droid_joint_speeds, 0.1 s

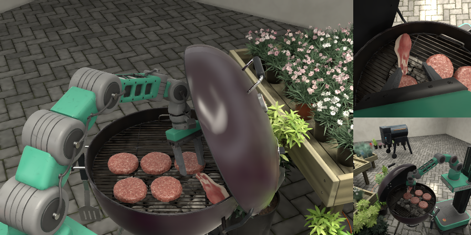R joints -8 41 24 58 37 60 -98, 616 -44 845, -9 -32 -94, -96 27 0, 66. Torso joints 514. Camera -316 -666 1813, 66 49 -57, 59 -81 -1

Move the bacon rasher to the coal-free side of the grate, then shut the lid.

[0.00, -0.04, 0.03, 0.02, -0.02, -0.01, 0.01, 0.40, 0.000]
